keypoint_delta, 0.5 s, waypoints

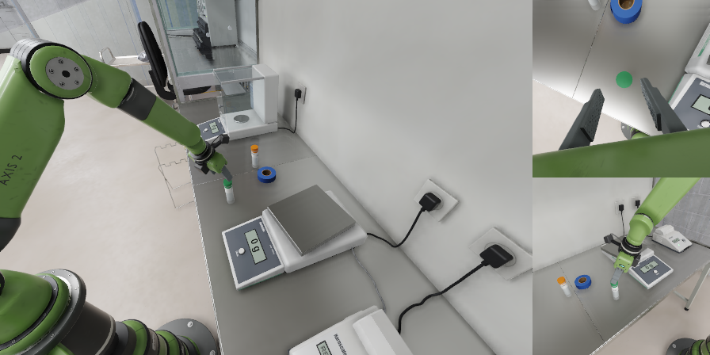R -157 515 562, 21 92 34, 85 0 -53, 60. Camera 669, 0 68 73, 100 0 0

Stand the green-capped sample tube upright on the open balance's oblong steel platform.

R513564513507497505505497503
